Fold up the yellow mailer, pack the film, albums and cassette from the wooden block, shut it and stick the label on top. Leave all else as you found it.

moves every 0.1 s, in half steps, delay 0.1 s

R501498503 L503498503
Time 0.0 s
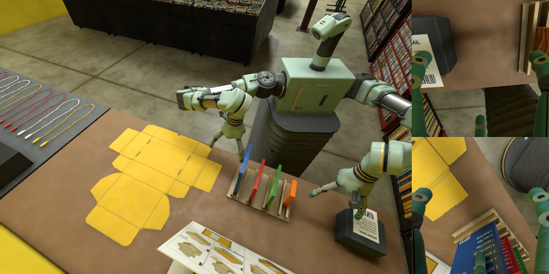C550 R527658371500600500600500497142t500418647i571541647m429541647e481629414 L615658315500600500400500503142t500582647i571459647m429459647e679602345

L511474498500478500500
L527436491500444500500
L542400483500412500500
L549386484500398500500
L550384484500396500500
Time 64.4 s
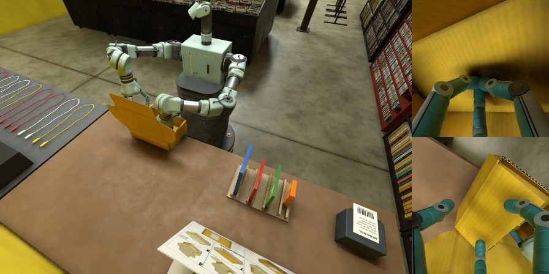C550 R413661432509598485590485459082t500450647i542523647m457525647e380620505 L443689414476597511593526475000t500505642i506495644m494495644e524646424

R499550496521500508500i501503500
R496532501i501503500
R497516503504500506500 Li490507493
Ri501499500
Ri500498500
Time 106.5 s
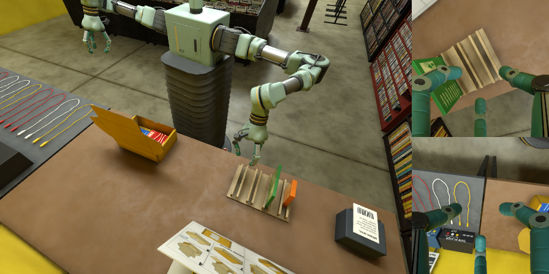C550 R362607487480597483564500423062t500461646i534520647m467520647e357574560 L544647349492595472409504540061t500539647i533481646m467481647e601592411

L645482435495500507500
L635482438495500507500e511510521
L596488458e505510510
hold
hold
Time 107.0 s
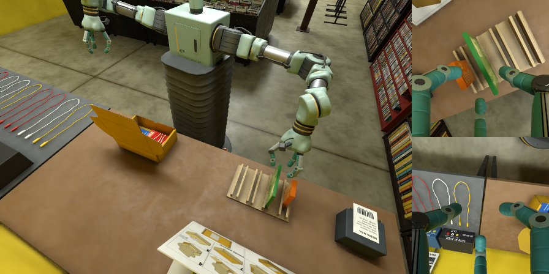C550 R363607487480597483564500423062t500461646i534520647m467520647e357574560 L572645336486594469409500541061t500539647i533481646m467481647e606595419

L499496504
L499496504500500500500
hold
hold
L493534489t500496500i497502500m503502500
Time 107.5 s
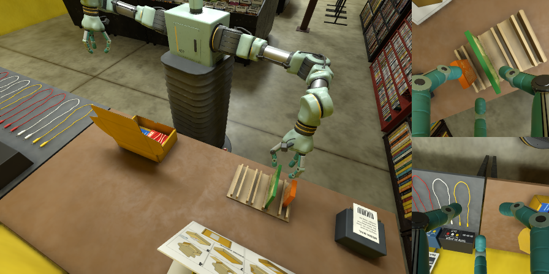C550 R362607487480597483564500423062t500461646i534520647m467520647e357574560 L572645336486594469409500541061t500539647i533481646m467481647e606595419

L487568476t500496499i495503499m506503498
L483590470t500486496i483510495m518511494
L486578474t500497499i497502499m504503499
L488550485t500488497i487508496m513508496
L492522497t500501502i502499503m497498503
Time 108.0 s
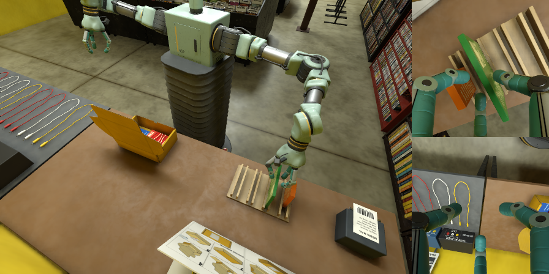C550 R362607487480597483564500423062t500461646i534520647m467520647e357574560 L570659330486594469409500541039t500530644i523486644m478487644e603594414

Lt500493502i494503503m505503503
Lt500494502i495503503m505503503
Lt500491501i492505501m508505501
Lt500489500i491505500
Lt500496500i495503500m505502500
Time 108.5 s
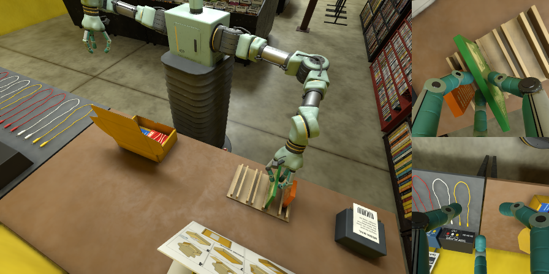C550 R362607487480597483564500423062t500461646i534520647m467520647e357574560 L569661330486594469409500541021t500520646i516491647m485491647e602594413

Lt500495500i496502500m504502500
L499496502t500495497i493505496m507504496
Lt500484492i481512487m519511487
Lt500477486i472517477m527517478
L499492502t500479487i479515483m520514484
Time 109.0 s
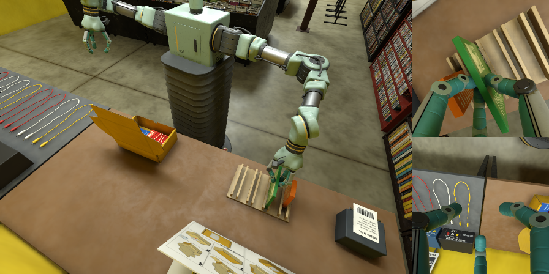C550 R362607487480597483564500423062t500461646i534520647m467520647e357574560 L569661330486594469409500541006t500515646i506494644m494494643e602594413

L501466503t500478487i482514486m516514487
L495440507i483514486
L464432528497500497500t500478487i483515486m516515487
L428444551496500492500
L393460572495500490500
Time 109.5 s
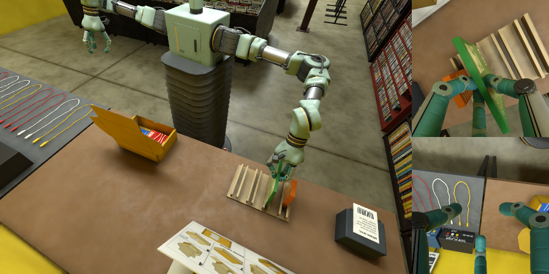C550 R363607487480597483564500423062t500461646i534520647m467520647e357574560 L566653332487594468409501541005t500515646i506494644m495494643e603594414

L379472582496500488500t500479488i484516486m515515488
L373480586495500490500i480514484m519513485
L373484586495500490500t500480489i481514484m518513485
L373484586495500490500
Re499500496 L375484587496500488500i481513485e435466432
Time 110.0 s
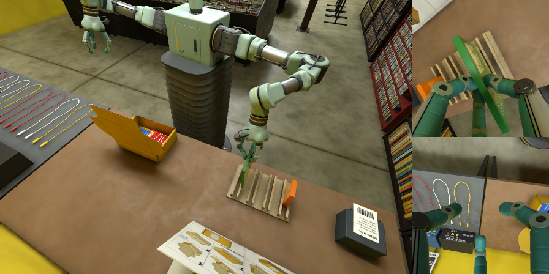C550 R362607487480597483564500423062t500461646i534520647m467520647e357574560 L539648349495593465409510541005t500515646i506494644m495494643e601592412

L374484588496500488500m517513486e418458421
L373482586495500490500e397450416
L372482583495500490500i482513485e375450412
L371484579495500490500e350448414
L367482573496500488500t500481489
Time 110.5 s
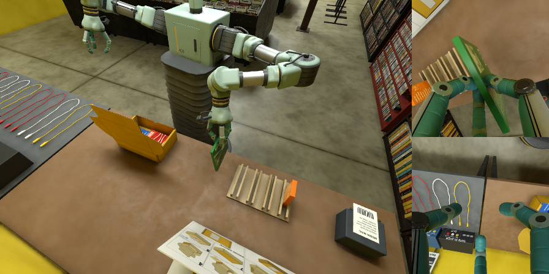C550 R362607487480597483564500423062t500461646i534520647m467520647e357574560 L511644368503592461411520540005t500515646i506494644m495494643e583584395

L365484568496500488500
L360484562495500490500
L360484558495500490500
L359484555495500490500t500480489
L359484553495500490500
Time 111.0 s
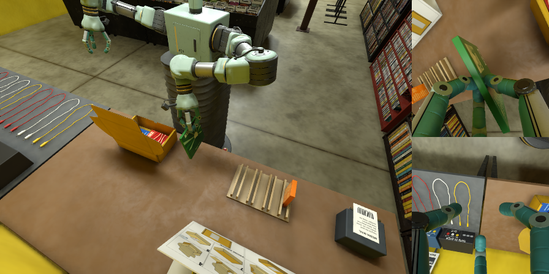C550 R362607487480597483564500423062t500461646i534520647m467520647e357574560 L481641381512590457413530539005t500515646i506494644m495494643e542574381

L358482551495500490500
L360484551495500490500
L360484551495502490500
L360484551495502490500
L360482551495500490500e347498574
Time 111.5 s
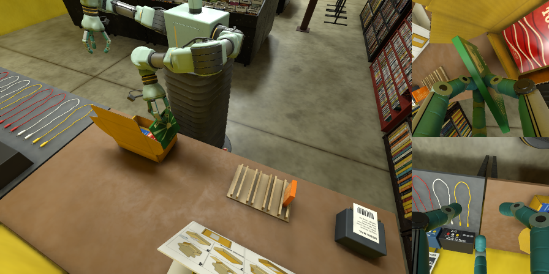C550 R362607487480597483564500423062t500461646i534520647m467520647e357574561 L449638392519587454416539538004t500515646i506494644m495494643e502568387

L368484548495500490500
L409488533
L458494517
hold
hold
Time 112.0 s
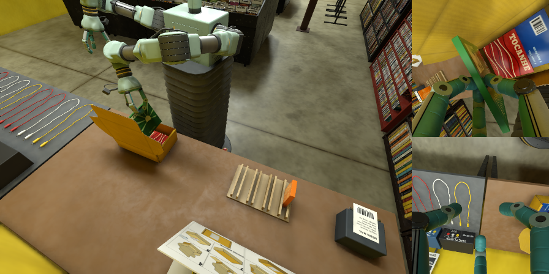C550 R361608487480597483564500423062t500461646i534520647m467520647e357574560 L428636400525584452418545536004t500515646i506494644m495494643e476568401

hold
hold
hold
L497540503494500487500
L497582503488500474500
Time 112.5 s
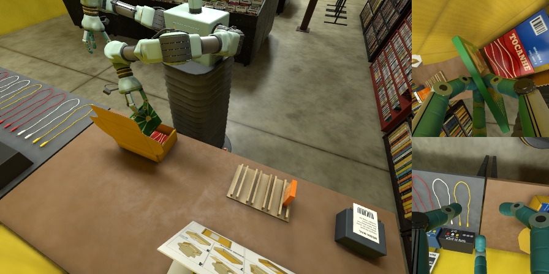C550 R362607487480597483564500423062t500461646i534520647m467520647e357574560 L428636400524584452418544537004t500515646i506494644m495494643e476568401

L496616505484500467500
L497612503486500469500
L501594503489500479500
L506572500494502487500
L496550505495502492500
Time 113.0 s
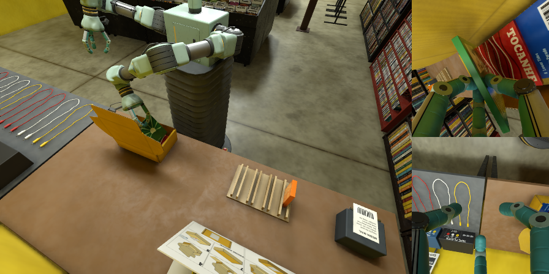C550 R362608487480597483564500423062t500461646i534520647m467520647e357574560 L427659400541572445430564531004t500515646i506494644m495494643e462581410

L484538509495500490500t500485493i486510490m513510491
L473532516495500490500t500495498i495504497m505504497
Re499502496 L474532514t500501500i501500500m499500500e468548542
L482530508504498501500t500501499i502499500m498499500
L495530502510494508500t500498499i499500500m500500499
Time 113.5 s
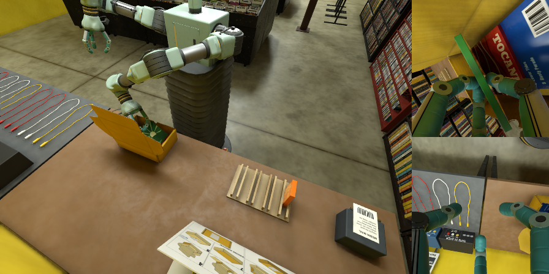C550 R362607487480597483564500423062t500461646i534520647m467520647e357574560 L423668402546568442434569529008t500518647i507494644m494494643e455591418

L503528497518490515500t500499499i500499500m499500500
L508528495523488519500t500502499i502498500m496499500
L506528496529488521500t500512499i514492501m482493502
L503526497530488522500t500504499i507497501m486497503
L497518501528490523500t500511499i514494502m477492504
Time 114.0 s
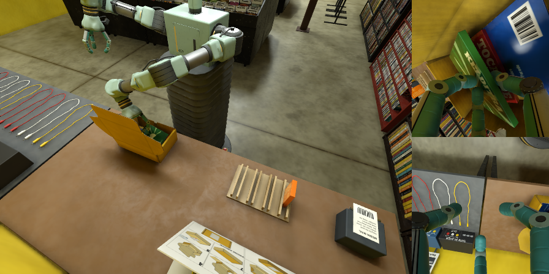C550 R362607487480597483564500423062t500461646i534520647m467520647e357574560 L423675402541580457425557534024t500526647i514490645m488489643e460597412

L495510502525492524500t500507499i508497501m482495502
L492504505524494528500t500515498i514493501m474492501
L492500505523496530500t500518498i515492500m478492499
L497482503521498531500t500508500m493496500
L503456503516500527500t500497501i502499500m504500500
